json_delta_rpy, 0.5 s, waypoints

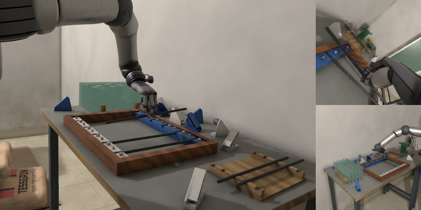R 522 -151 894, -9 -24 -97, -38 -89 26, 3, tips 13 31 104, 20 47 105, 5 47 105, -9 36 48. Base. Camera -164 -631 1113, 81 54 -22, 56 -82 7

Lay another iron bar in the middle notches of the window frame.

{"arm": {"position": {"x": -2.6, "y": 64.2, "z": -32.5}, "rotation": {"roll": 0.1, "pitch": 0.0, "yaw": -0.3}, "grip": 0.00, "thumb": {"thumb_x": -0.1, "thumb_y": 7.0, "thumb_z": -2.3}, "index": {"index_x": -1.2, "index_y": -3.2, "index_z": -1.1}, "middle": {"middle_x": -0.5, "middle_y": -3.0, "middle_z": -1.1}, "ring": {"ring_x": 0.0, "ring_y": 0.0, "ring_z": -0.1}}, "base": {"forward": -0.1, "left": 0.1, "turn_left": 0.0}}
